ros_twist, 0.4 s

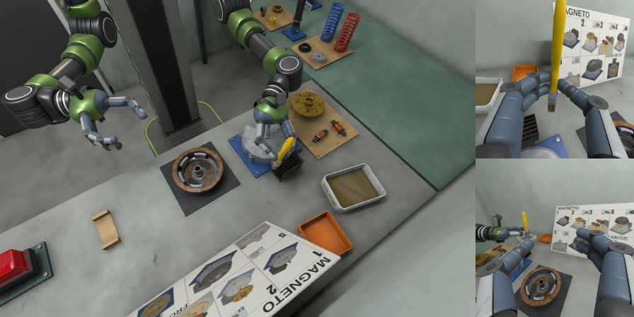R 503 -249 257, 90 44 0, 44 -90 0, 65, tips 0 -42 145, 12 41 146, -12 41 146. L 697 30 165, 88 -41 -26, -40 -91 6, 5, tips 0 10 145, 12 -12 146, -12 -13 147. Base. Camera 884 -219 665, -40 28 -87, 54 84 1

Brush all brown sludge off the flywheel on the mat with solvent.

right_twist: {linear: {x: -0.003, y: -0.009, z: 0.003}, angular: {x: 0.00, y: 0.01, z: -0.02}}
right_gripper: {position: 0.065}
right_thumb: {thumb_x: 0.000, thumb_y: 0.000, thumb_z: 0.000}
right_index: {index_x: 0.000, index_y: 0.000, index_z: 0.000}
right_middle: {middle_x: 0.000, middle_y: 0.000, middle_z: 0.000}
left_twist: {linear: {x: 0.144, y: 0.183, z: -0.042}, angular: {x: 0.08, y: 0.23, z: 0.50}}
left_gripper: {position: 0.000}
left_thumb: {thumb_x: 0.000, thumb_y: 0.000, thumb_z: 0.000}
left_index: {index_x: 0.000, index_y: 0.000, index_z: 0.000}
left_middle: {middle_x: 0.000, middle_y: 0.000, middle_z: 0.000}
cmd_vel: {linear: {x: 0.000, y: 0.000}, angular: {z: 0.000}}
